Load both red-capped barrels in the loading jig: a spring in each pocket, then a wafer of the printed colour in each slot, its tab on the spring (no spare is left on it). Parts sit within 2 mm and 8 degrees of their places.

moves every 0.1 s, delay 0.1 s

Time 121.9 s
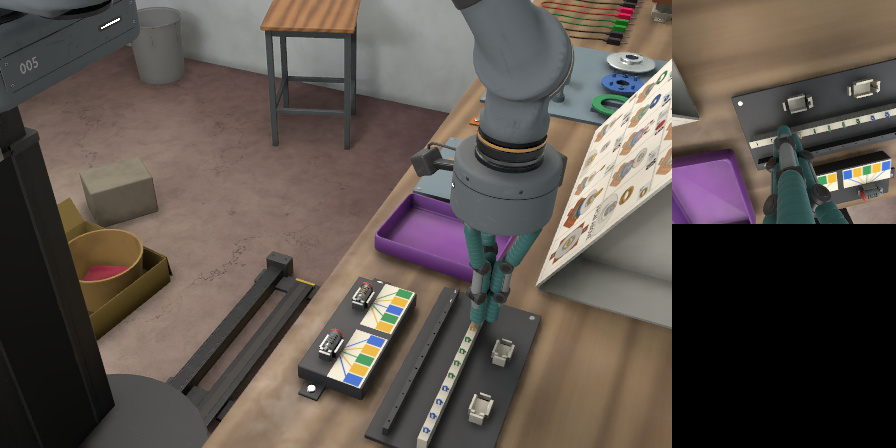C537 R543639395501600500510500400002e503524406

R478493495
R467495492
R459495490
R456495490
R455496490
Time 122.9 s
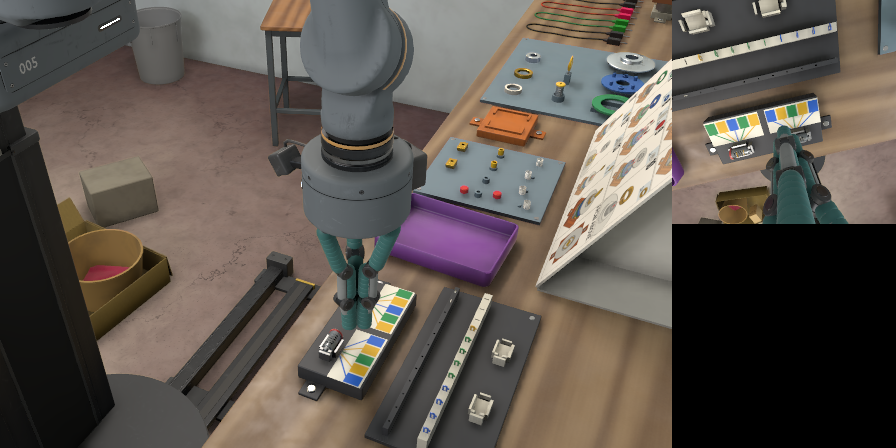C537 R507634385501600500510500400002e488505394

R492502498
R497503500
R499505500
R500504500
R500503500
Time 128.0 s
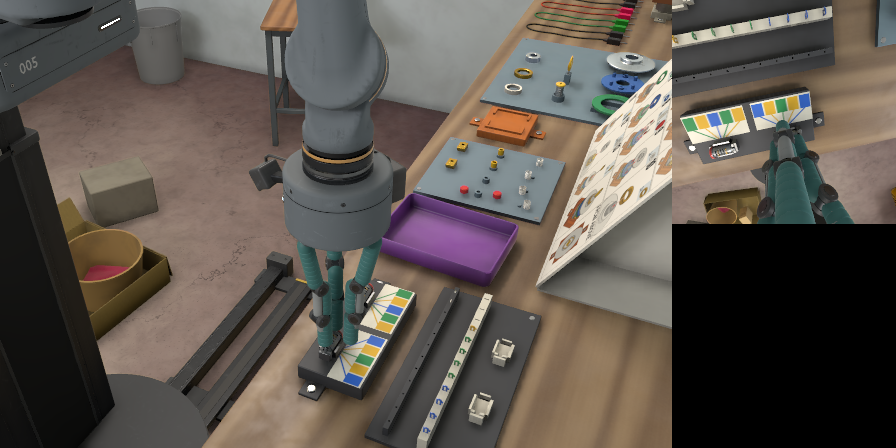C537 R503638385500600497513497401013e489507393

hold
hold
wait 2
R500496500
R502493500
R512494502
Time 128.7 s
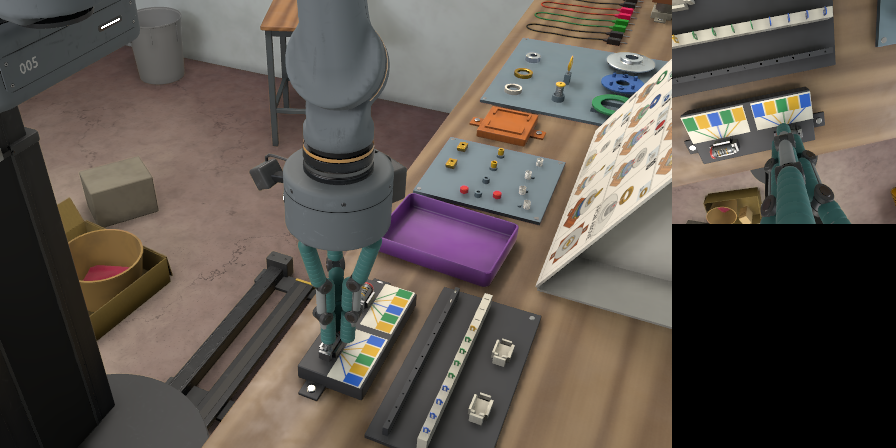C537 R503637385500600497513497401008e489507393

R526497503500501500500
R542499505501501500500
R551501506501501500500
R555503507501501499500
R554504507501501499500
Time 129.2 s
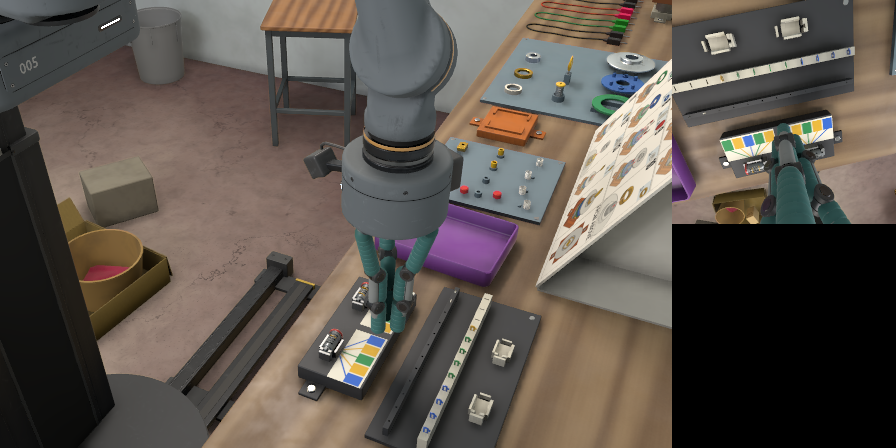C537 R519636387499600498512498401008e493510398

R546505506501501499500
R536505504
R523503501500501498500
R512502501
R504505500
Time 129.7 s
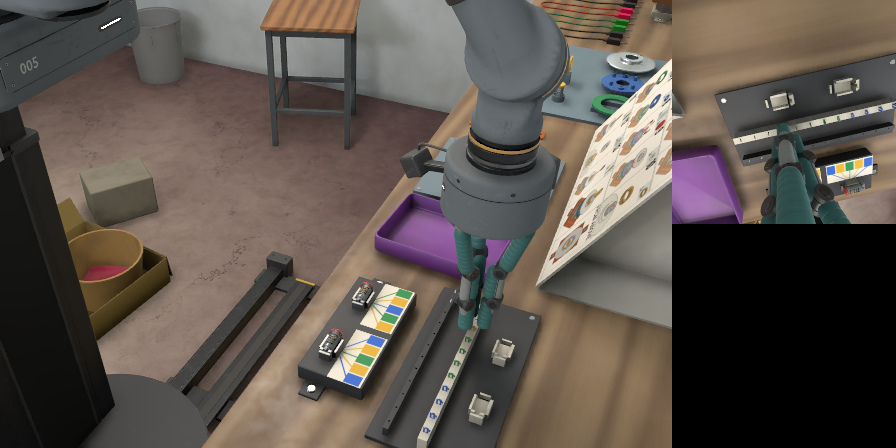C537 R541638391499600500510500401008e501522403

R501507500
R500507499
R500504499
hold
R500500500
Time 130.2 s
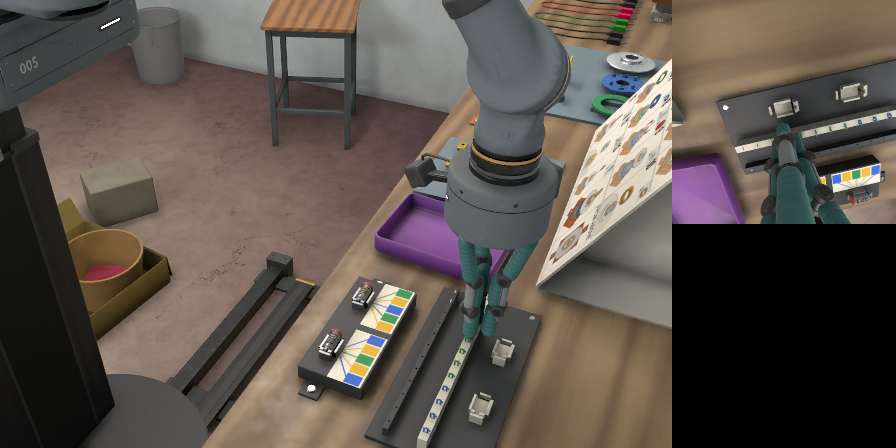C537 R542641391500600500510500400008e502524403

hold
hold
R500500500500500500492
hold
hold
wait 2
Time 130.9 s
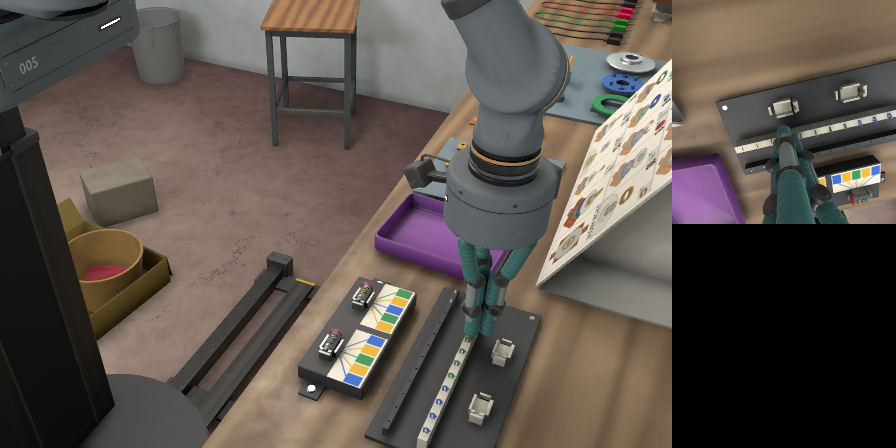C537 R541641391501600500510500400003e502524403

hold
hold
hold
hold
hold
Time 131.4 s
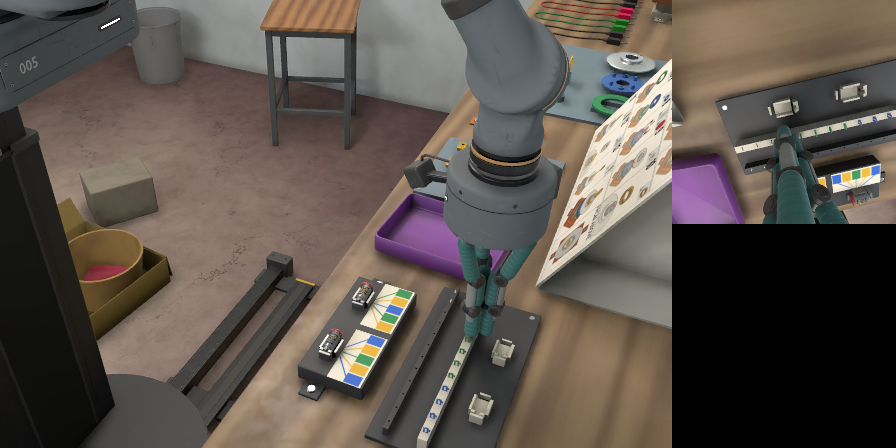C537 R541641391501600500510500400002e502524403

R501493500
R499487500
R488487498
R473492496
R458494493
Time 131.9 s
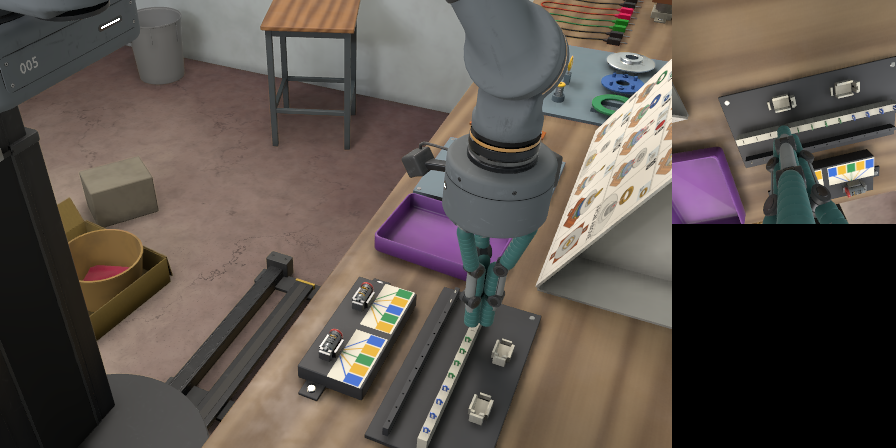C537 R540637391501600500510500400002e500520402

R448494491
R444495491
R444497492
R452499493
R463500494
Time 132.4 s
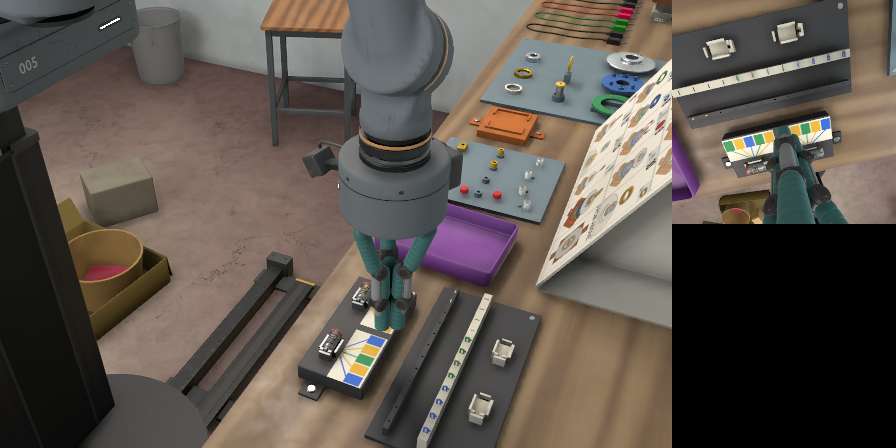C537 R511634385502600500510499400002e488505393

R478501497
R489502499
R496503500
R499505500
R500504500
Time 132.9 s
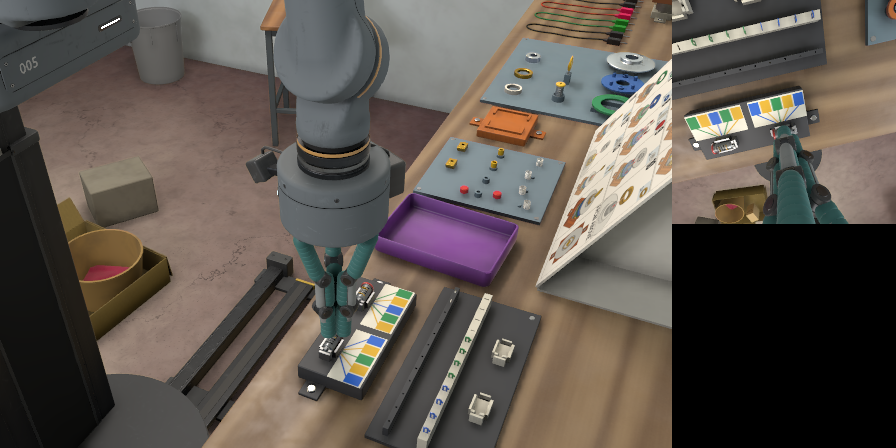C537 R502635383501600500510500400002e486505391

R500503500
hold
hold
hold
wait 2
R500500500499500501500
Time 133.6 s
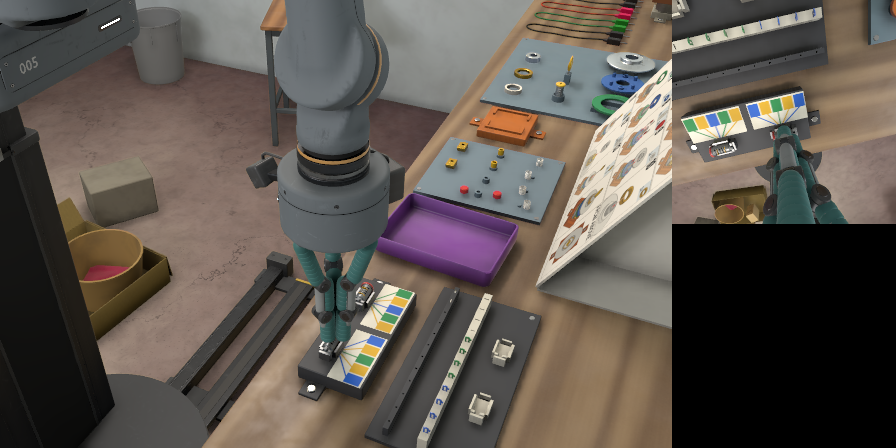C537 R502636383501600500510500400002e487506390

R501500500498500501500
R501500500
R500500500499500500500
hold
hold
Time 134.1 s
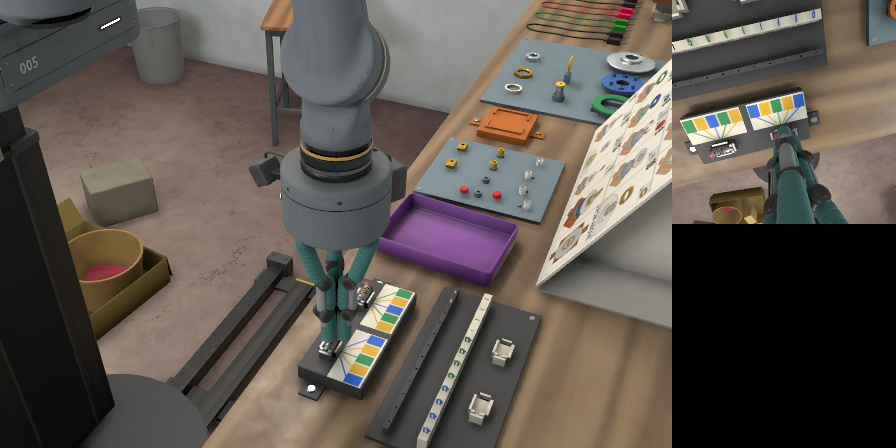C537 R503636383500600498510498400002e488506392

hold
R500500500500498500500
R500500500500496500500
R500502500500496500500
R500503500
hold
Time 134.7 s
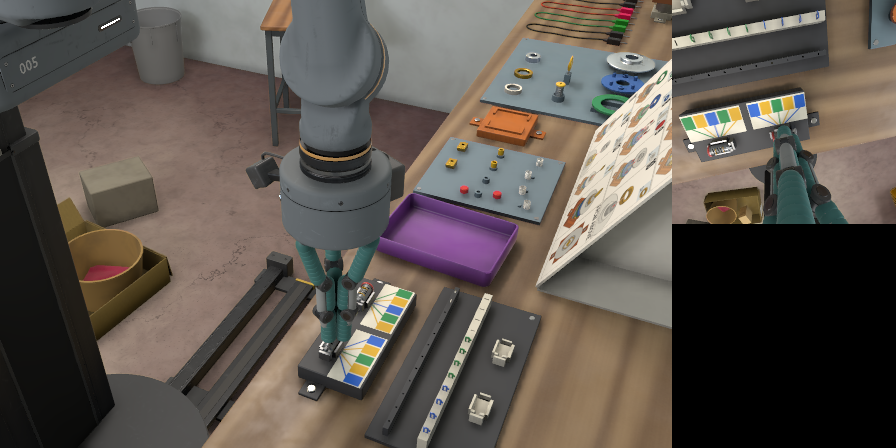C537 R503637383500600498514498401002e488506392

hold
hold
R500501500
R499501500
R499502501
R499503501
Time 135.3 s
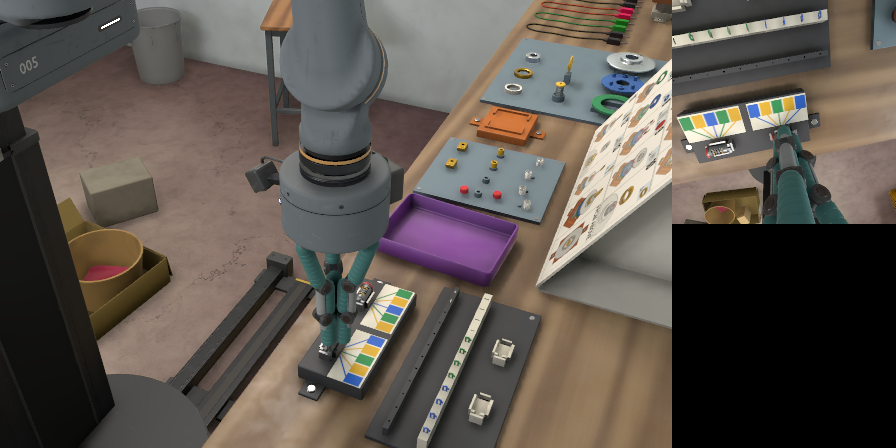C537 R502637383500600498514498401002e488507392

hold
R500501500
hold
hold
R500500500500500500510
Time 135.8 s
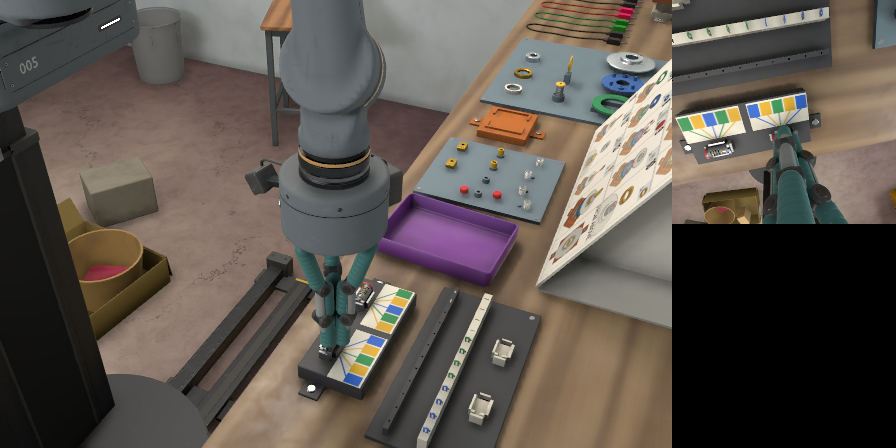C537 R502638383500600498514498401002e489507391

hold
R500500500500500500504
hold
hold
hold
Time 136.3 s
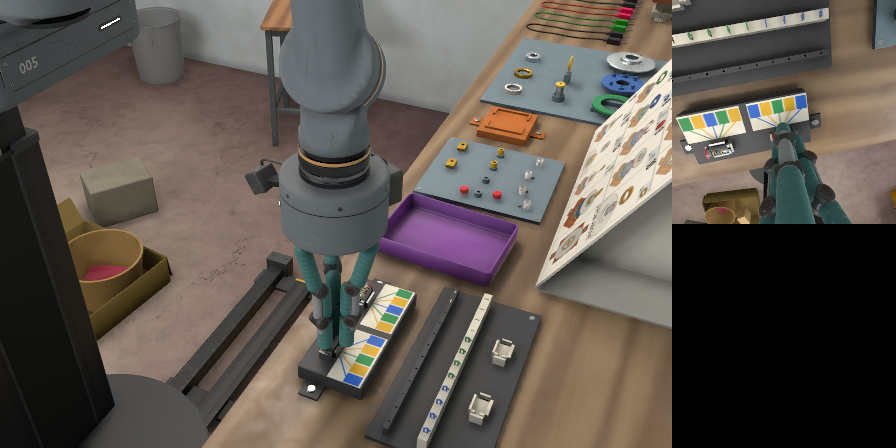C537 R502638383500600498514498401007e489507391

hold
hold
hold
R500496500
R502493500
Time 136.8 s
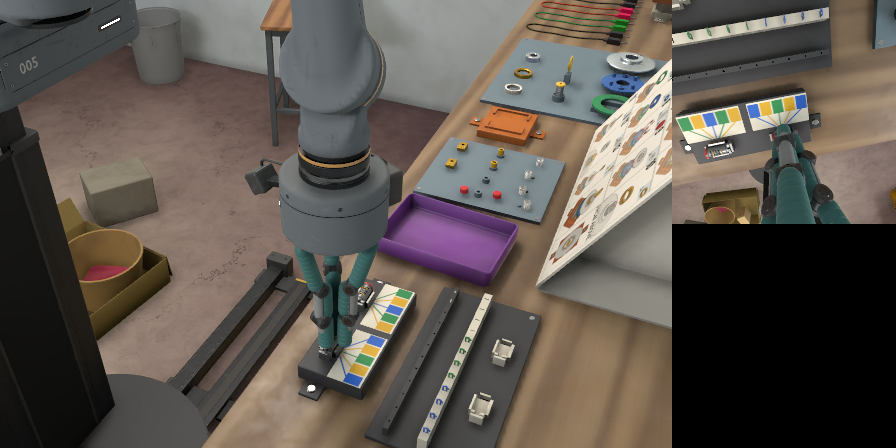C537 R502638383500600498514498401007e489507391

R512494500500501500500
R525497501
R540499502501501500500
R549501503501501500500
R553503503501502500500
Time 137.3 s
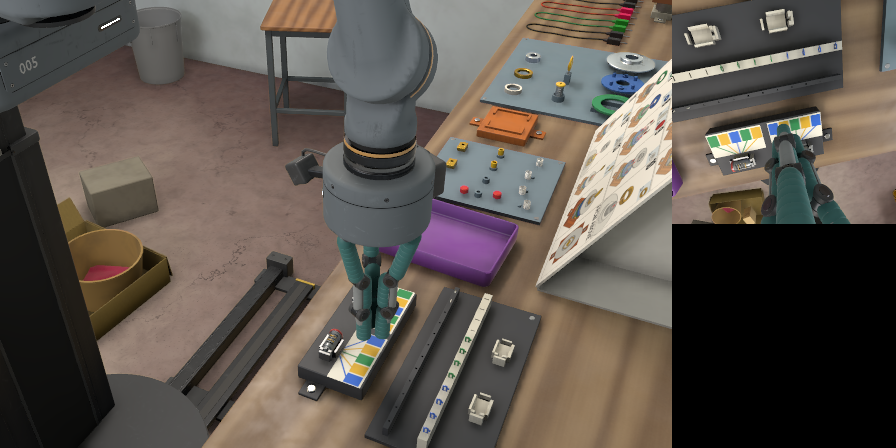C537 R515636384500600499513499401007e490508394

R552504503501502499500
R545504502
R535504501500501498500
R522503500
R511502500
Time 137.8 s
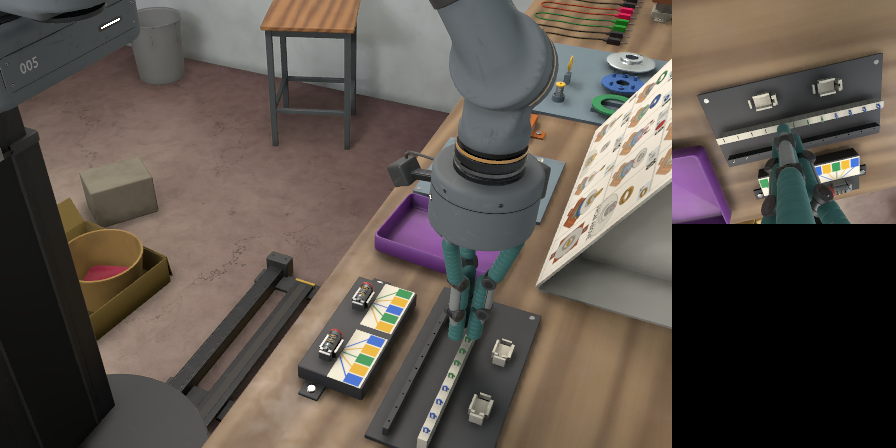C537 R538638387500600500510500400007e499520399

R504505499
R501508499
R500507500
R500504500
hold
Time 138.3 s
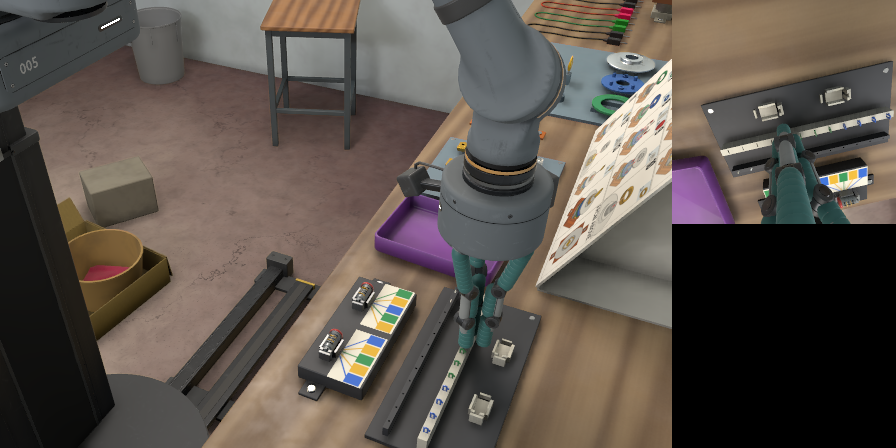C537 R540640387501600500510500400007e501524399

hold
hold
R500500500500500500493
hold
hold
hold
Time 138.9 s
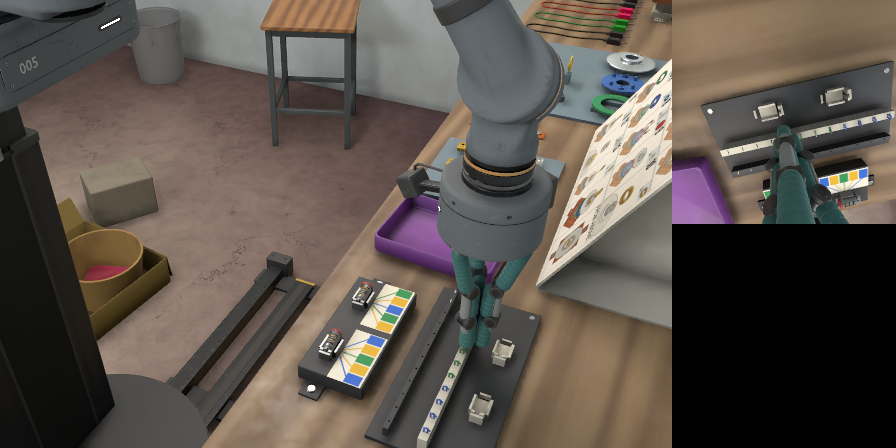C537 R540641387501600500510500400003e501524399

hold
hold
hold
hold
hold
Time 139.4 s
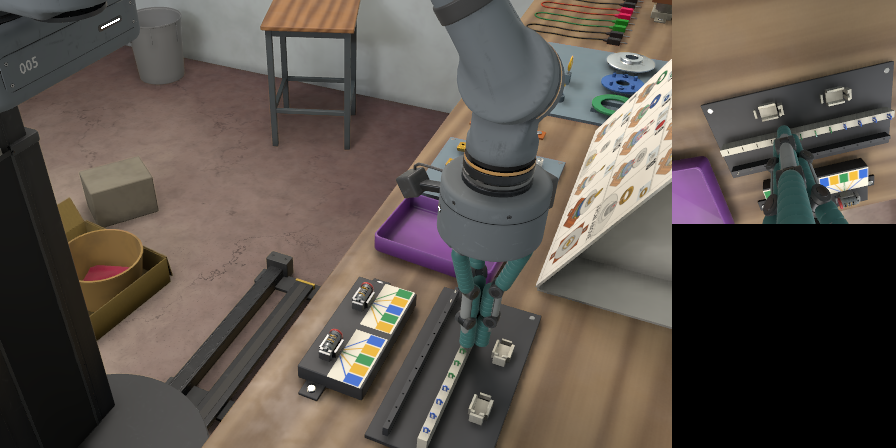C537 R540641387501600500510500401002e501524399

hold
R500493500
R499487501
R491488506
R482492513
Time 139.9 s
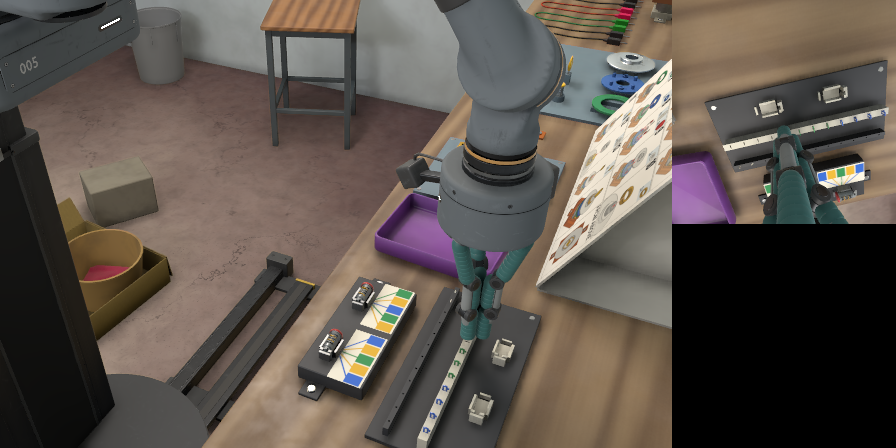C537 R538637388501600500510500400002e499520400

R472493520
R465493525
R462495527
R462497526
R467499522501500502500
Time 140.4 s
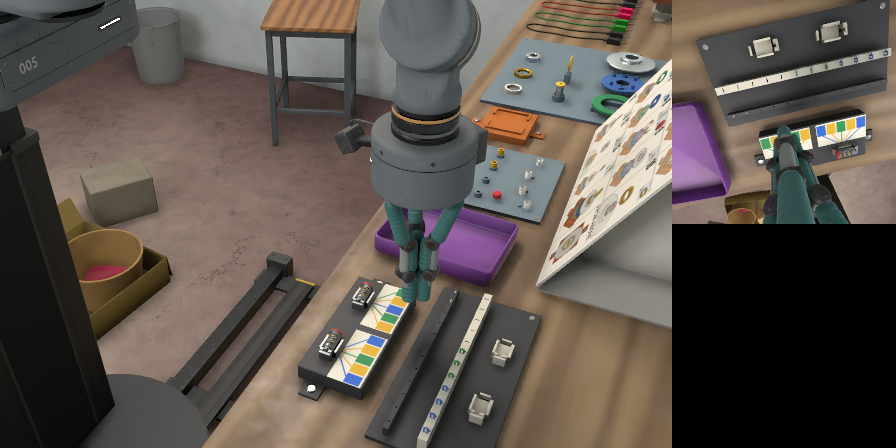C537 R522634398502600499510499401002e495509405

R475500518
R485501511
R492502505
R497503502
R499505500
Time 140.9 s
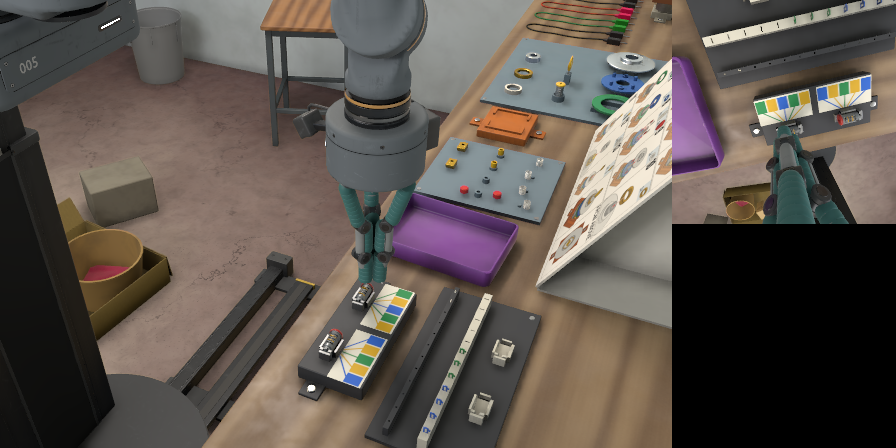C537 R512634405500600500510500400002e494504408

R500504500
R500503500
hold
hold
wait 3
R500500500500498500500
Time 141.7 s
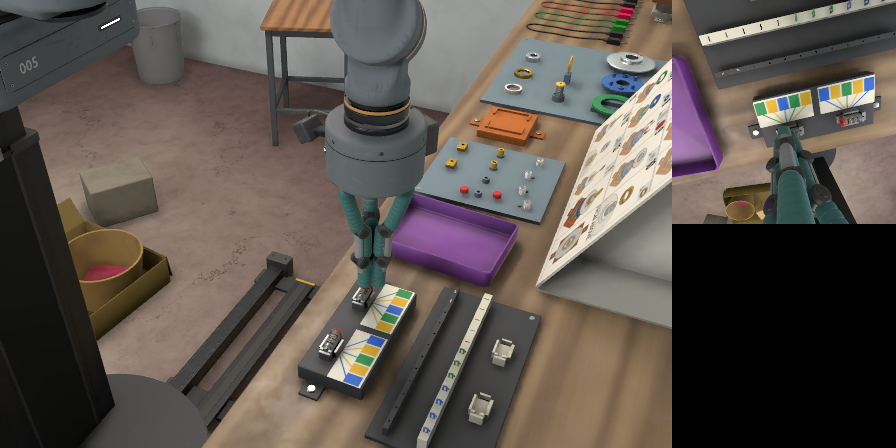C537 R512636405500600500510500400002e495506408

R500500500500496500500
R500502500
R500503500
R501503500
hold
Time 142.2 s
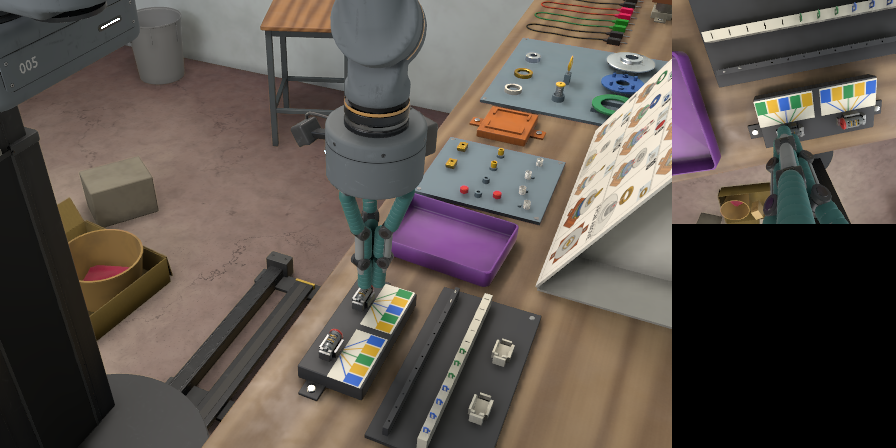C537 R512636405500600500513500401002e495506408

R500502500
hold
hold
R500500500
R500498500
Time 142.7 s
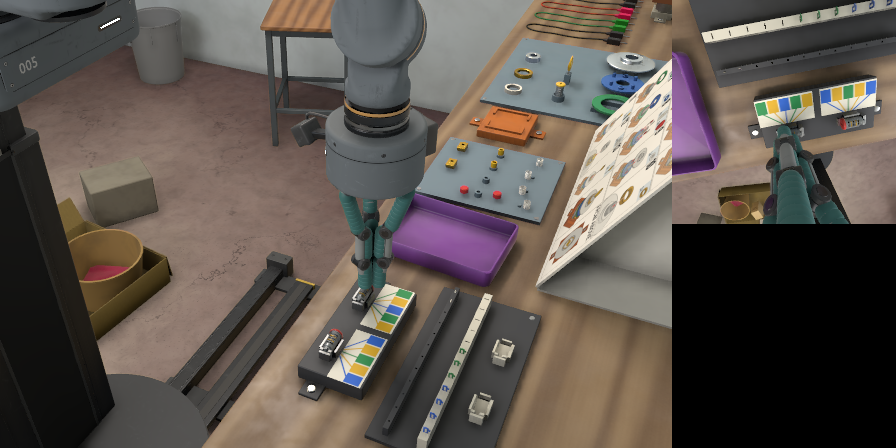C537 R512636405500600500513500401002e495506408

hold
hold
hold
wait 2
R500502500
R500504500
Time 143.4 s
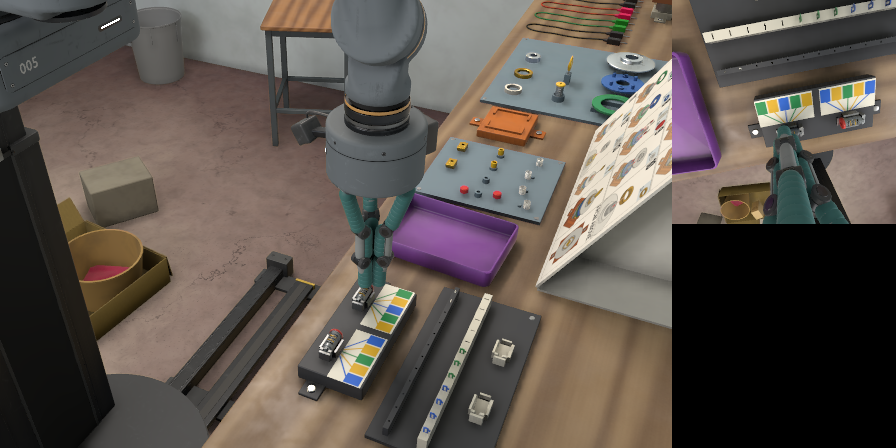C537 R512636405500600500513500401002e494506408

hold
hold
hold
R500500500
R500499500
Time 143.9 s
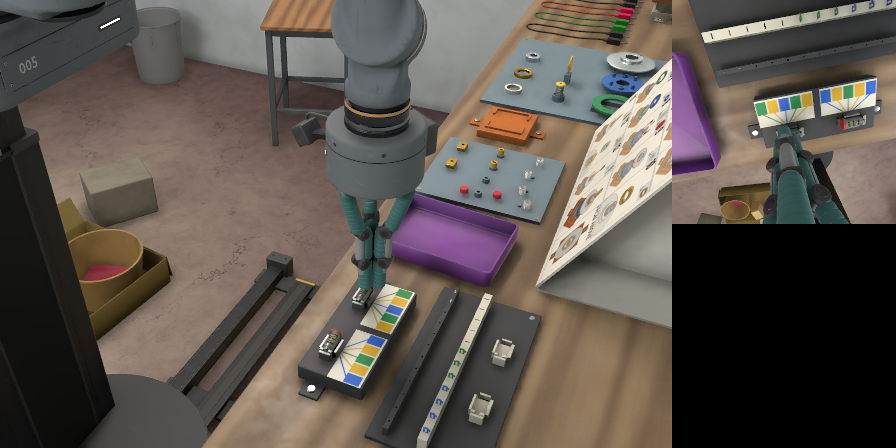C537 R512636405500600500513500401002e495506408

R500498500
hold
hold
hold
hold
R500502500
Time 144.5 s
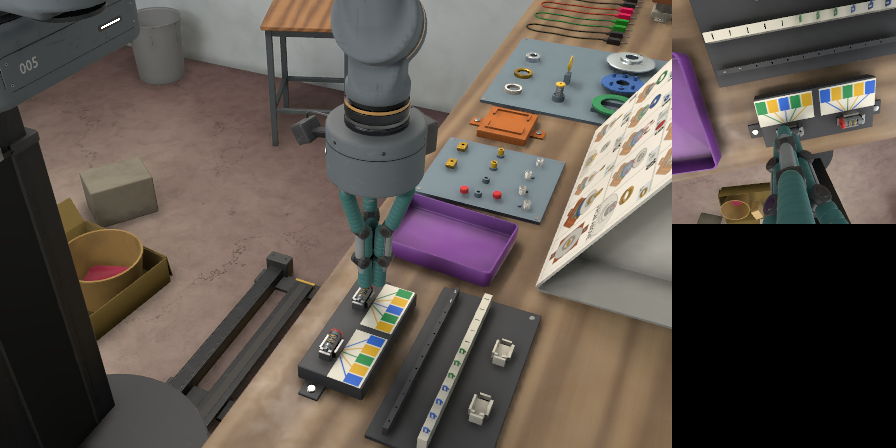C537 R512636405500600500513500401002e494506408

R500503500
R500503500
hold
hold
R500500500
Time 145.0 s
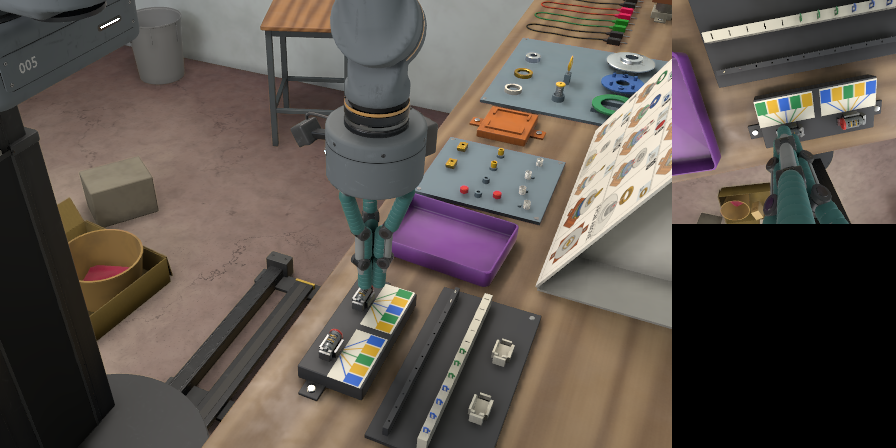C537 R512636405500600500513500401002e495506408

R500498500
hold
R500499500
hold
hold
hold
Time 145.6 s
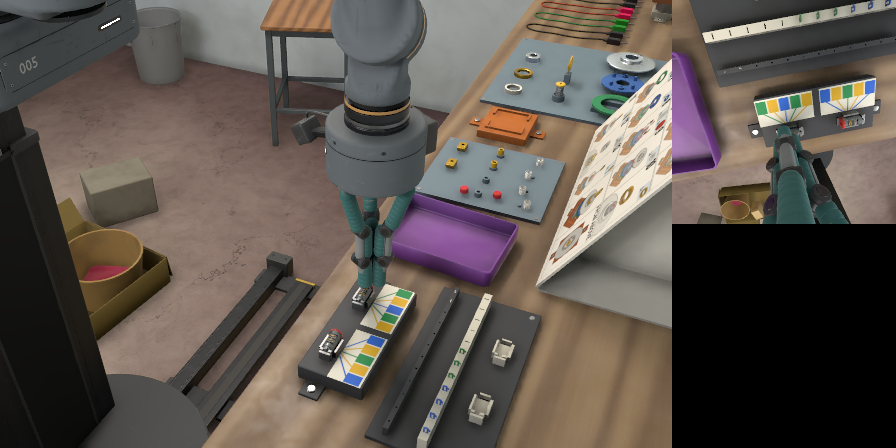C537 R512636405500600500513500401002e495506408

R500502500
R500504500500499500500
hold
hold
hold
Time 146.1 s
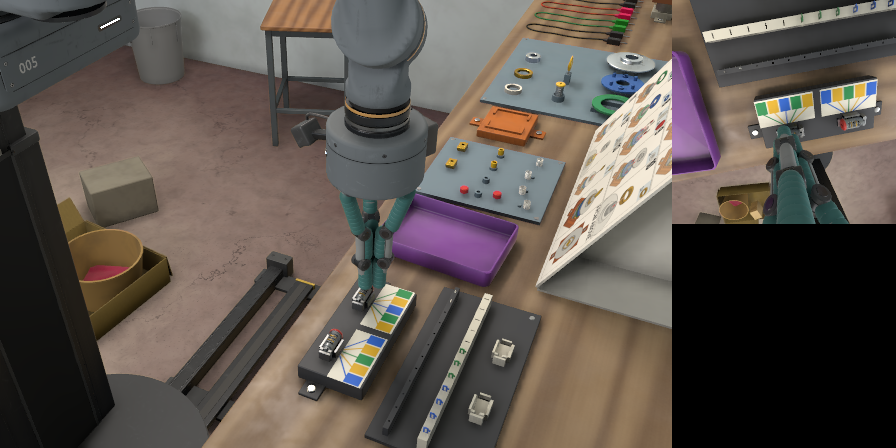C537 R512636405500600500514500401002e495507408

R500500500
R500498500
hold
hold
hold
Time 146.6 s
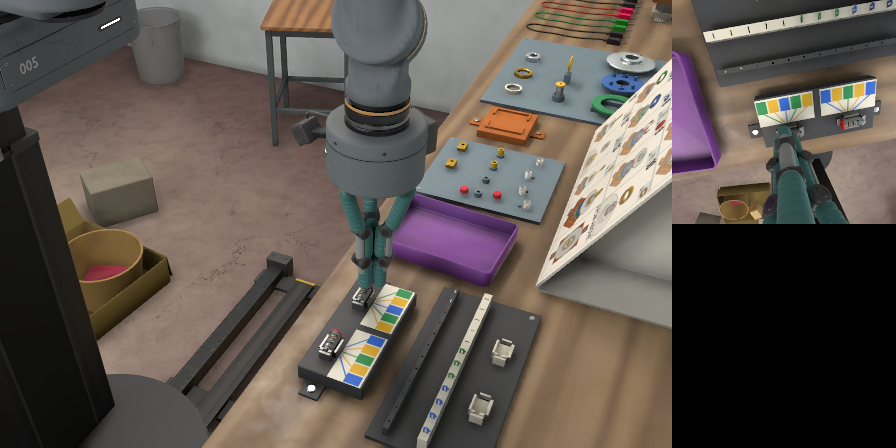C537 R512636405500600500514500401002e495506408

hold
hold
R500501500
R500503500
hold
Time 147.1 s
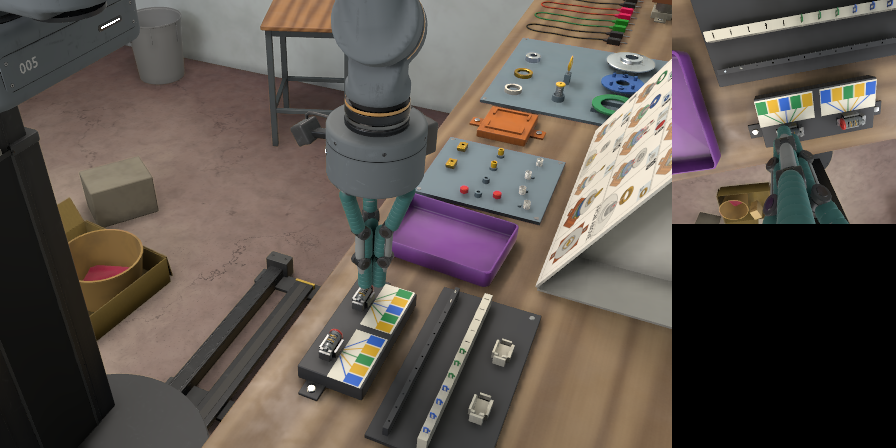C537 R512636405500600500514500401002e495506408

hold
hold
R499501500
R499501501
R499502501
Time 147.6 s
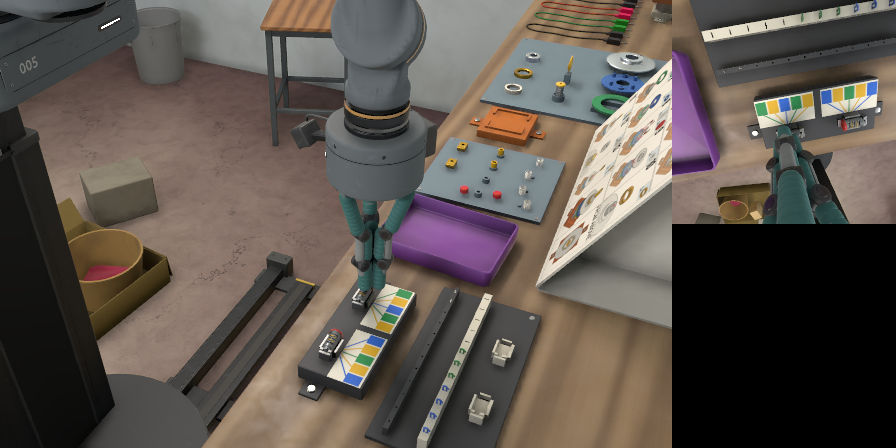C537 R512637405500600500514500401002e495507408

R500503500
R500503500
hold
hold
hold
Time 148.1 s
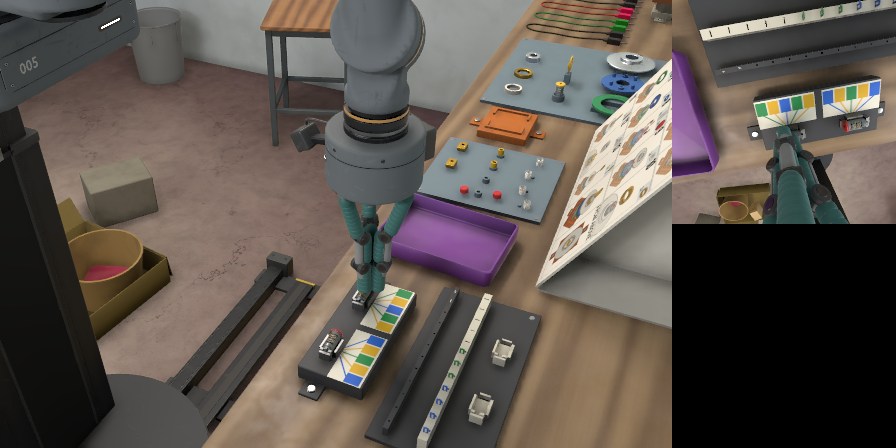C537 R512638405500600500514500401002e496508408

hold
R500500500500500500510
hold
hold
hold
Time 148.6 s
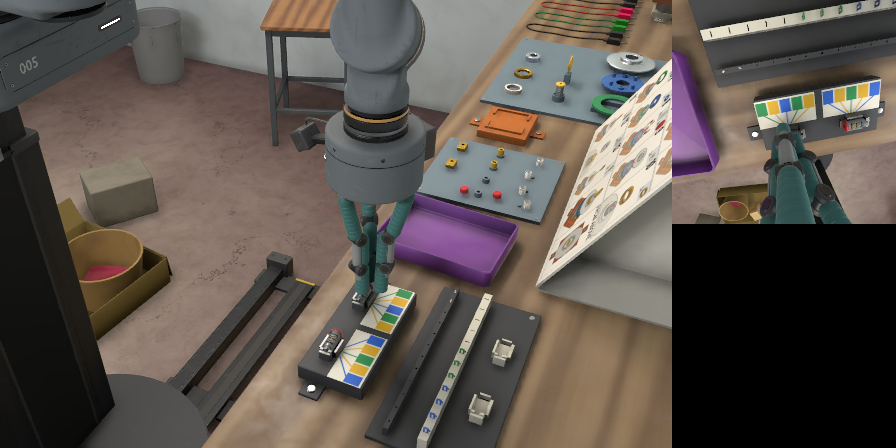C537 R512638405501600500514500401013e496508408

hold
R499501500500500500493
hold
hold
hold
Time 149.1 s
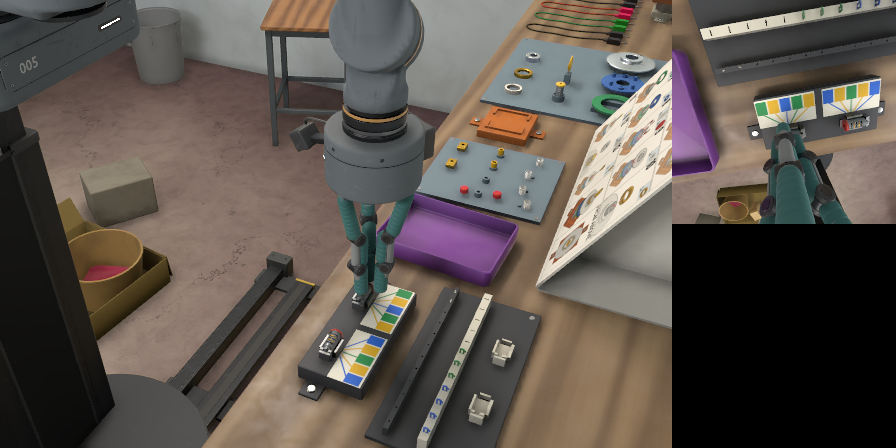C537 R512638405501600500514500401008e495507408

hold
hold
hold
hold
hold
